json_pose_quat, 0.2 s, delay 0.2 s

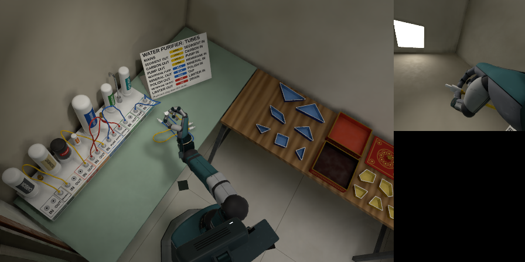R 520 -4 485, 76 51 41, 21 -78 59, 2, tips 18 34 107, 20 57 108, 6 45 63. Base. Camera -12 351 1580, 32 -33 -89, -56 -82 11
{"arm": {"position": [0.520, -0.004, 0.485], "rotation": [0.047, 0.434, 0.327, 0.838], "gripper": 0.002, "thumb": [0.018, 0.034, 0.107], "index": [0.020, 0.057, 0.108], "middle": [0.006, 0.045, 0.063]}, "base": [0.000, 0.000, 0.000]}

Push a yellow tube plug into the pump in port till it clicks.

{"arm": {"position": [0.532, 0.056, 0.509], "rotation": [-0.004, 0.414, 0.353, 0.839], "gripper": 0.000, "thumb": [0.020, 0.050, 0.097], "index": [0.021, 0.042, 0.099]}}
